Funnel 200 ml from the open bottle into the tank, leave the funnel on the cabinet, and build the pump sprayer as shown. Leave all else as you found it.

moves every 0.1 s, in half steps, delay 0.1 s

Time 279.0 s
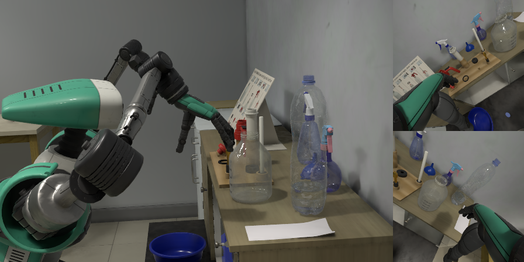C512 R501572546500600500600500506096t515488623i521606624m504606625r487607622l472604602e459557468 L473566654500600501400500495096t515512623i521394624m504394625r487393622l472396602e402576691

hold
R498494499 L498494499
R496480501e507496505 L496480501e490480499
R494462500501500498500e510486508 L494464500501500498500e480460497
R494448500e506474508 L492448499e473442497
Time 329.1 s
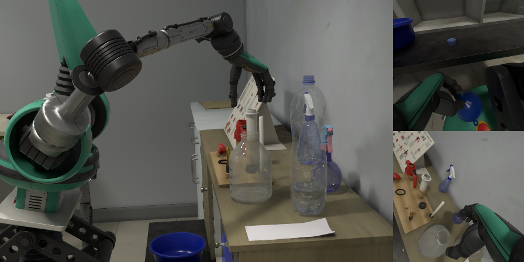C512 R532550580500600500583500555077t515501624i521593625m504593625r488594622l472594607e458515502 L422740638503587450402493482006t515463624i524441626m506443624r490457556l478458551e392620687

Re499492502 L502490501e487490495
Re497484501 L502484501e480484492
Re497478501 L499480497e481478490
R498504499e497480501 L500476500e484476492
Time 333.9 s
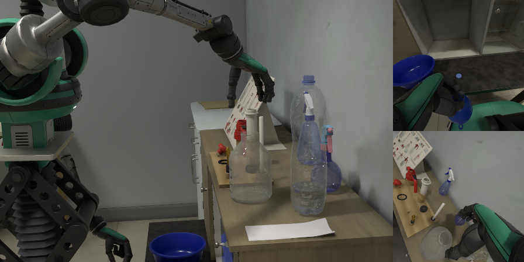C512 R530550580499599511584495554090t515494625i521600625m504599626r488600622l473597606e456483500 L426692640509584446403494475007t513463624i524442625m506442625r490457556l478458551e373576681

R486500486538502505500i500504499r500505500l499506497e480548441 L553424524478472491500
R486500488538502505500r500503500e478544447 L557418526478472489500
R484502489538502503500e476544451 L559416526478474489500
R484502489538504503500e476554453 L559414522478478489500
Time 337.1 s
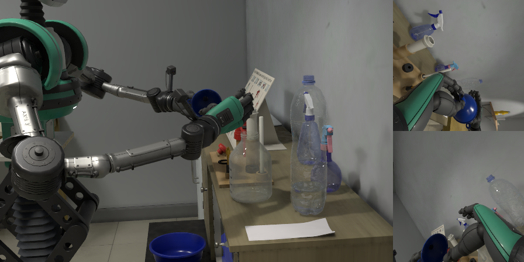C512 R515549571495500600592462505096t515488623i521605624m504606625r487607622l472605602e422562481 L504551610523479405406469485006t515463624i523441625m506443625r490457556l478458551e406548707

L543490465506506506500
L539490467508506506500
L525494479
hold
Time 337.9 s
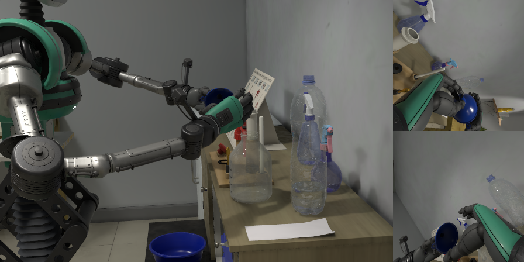C512 R514549571495500600592462505096t515488623i521605624m504606625r487607622l472605602e422562481 L512549602518484403407465488006t515463624i523441625m506443625r490457556l478458551e422539705

hold
hold
hold
L500498500
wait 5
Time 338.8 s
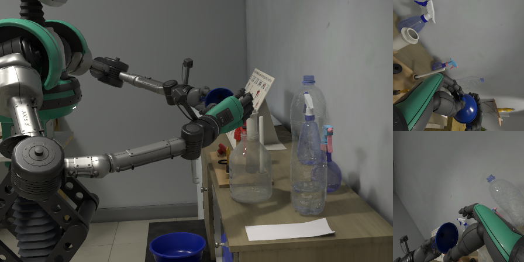C512 R514549571495500600592462505096t515488623i521605624m504606625r487607622l472605602e422562481 L513549602518484403407465488006t515463624i523441625m506443625r490457556l478458551e423539705

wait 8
Lt503487496
hold
hold
hold
hold
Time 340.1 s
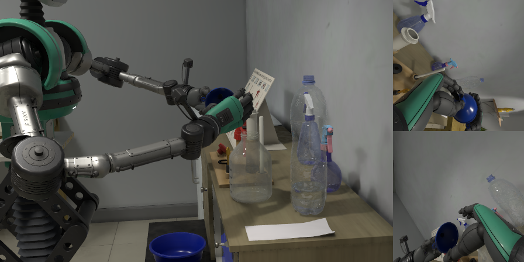C512 R514549571495500600592462505096t515488623i521605624m504606625r487607622l472605602e422562481 L513549602518484403407465488006t514463624i523441625m506443625r490457556l478458551e423539705

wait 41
Lt505488496
hold
hold
R498504514510502500500
R495510528520506501500e482558551
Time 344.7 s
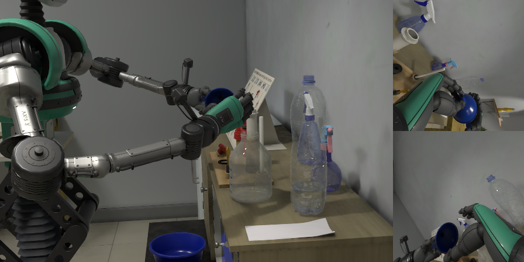C512 R514549571495500600592462505096t515488623i521605624m504606625r487607622l472605602e422562481 L513549602518484403407465488006t515463624i523441625m506443625r490457556l478458551e423539705

R495516538528508501500e473578577
R495514540530508501500e469578591
R495510542526508501500e475564589
R497504544518506501500e481546577
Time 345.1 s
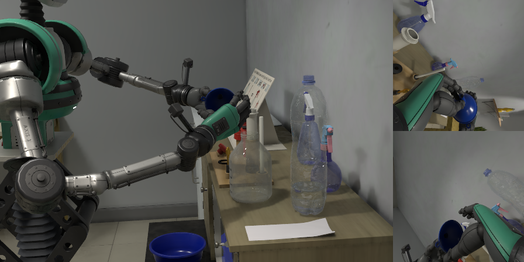C512 R513551579500481598593464493096t515488623i521605624m504606625r487607622l472605602e418576495 L513549602518484403407465488006t515463624i523441625m506443625r490457556l478458551e423539705

R501498540e494528558
R501492534e501516540
R501494520
hold
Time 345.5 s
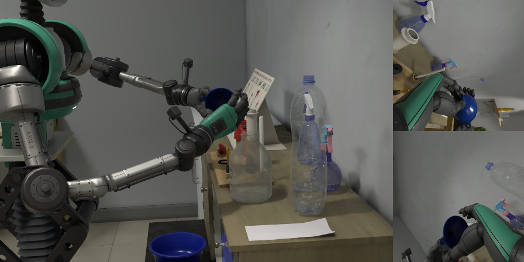C512 R513550587502475597593464489096t515488623i521605624m504606625r487607622l472605602e415582508 L513549602518484403407465488006t515463624i523441625m506443625r490457556l478458551e423539705

hold
R498500500502500500500t500507501i500494501m500497500r500497500l500498501
Rt500512501i500488501m500492500r500492500l500494503
Rt500515501i500486501m500488500r500488500l500492504
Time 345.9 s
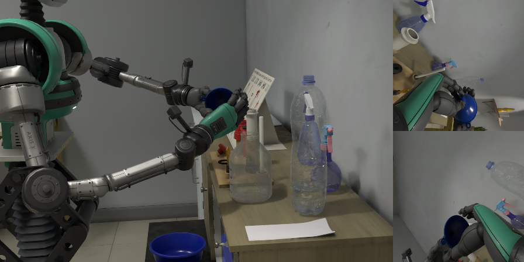C512 R513550587502474597593465489096t515492624i521602625m504605625r488605622l472603603e415583509 L513549602518484403407465488006t515463624i523441625m506443625r490457556l478458551e423539705

Rt500506500i500490500m500488500r500489500
Rt499500500i500499500m500495500r500496500l501496502 Lt503488496i499511496
Rt500506501i500499500m500502500r500496500l501495502
Rt500513501i500497501m500502500
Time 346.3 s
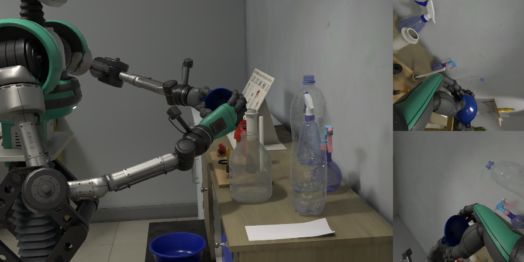C512 R513550587502474597593465489080t515499624i521593625m504593625r488594622l472596606e415583509 L513549602518484403407465488006t515463624i524441625m506443625r490457556l478458551e423539705

Rt501517501i499493501m500500501
Ri499492501m500499500
Ri499489500m500497500r500498500l500499501
Rt501512500r500497500
hold
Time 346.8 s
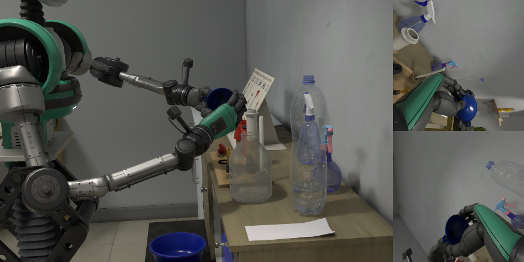C512 R513550587502474597593464489075t515505625i521594626m504595626r488592622l473592608e415583509 L513549602518484403407465488006t515463624i525442625m506443625r490457556l478458551e423539705

Rr500497500
Rt501513500 Lt502491497i498508497
Lt501497499i499503499m500501500
Lt500501500i500499500m500499500
Lt500501500i500499500m500498500
Lt500502500i500498500m500497500
Lt500502500i500498500m500497500
Lt500506500i500495500m500494500r500501501l500501501
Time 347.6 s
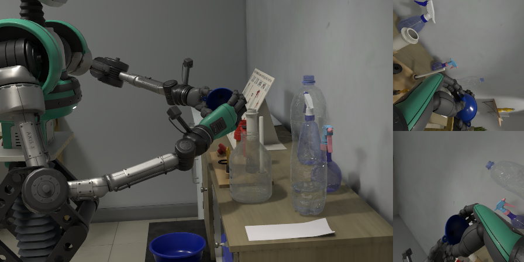C512 R513550587502474597593465489074t515504625i521592625m504594625r487590622l473591608e415583509 L513549602518484403407465488010t515465624i525439626m506442625r490457556l478458551e423539705

Lt500511500i500490500m500489500r500502504
Lt500511500i499490500m500489501r500501504l500501504
Lt500508500r500501507
Ll501501506
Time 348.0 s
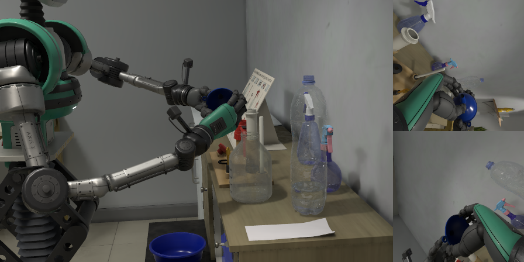C512 R513550587502474597593465489074t516504625i521592625m504594625r487590622l473591608e415583509 L513549602518484403407465488028t515474624i525431626m506432625r490459559l478460552e423539705

Lr500501505
Lr500500502l501501504
Lr500500502
Lr500500501
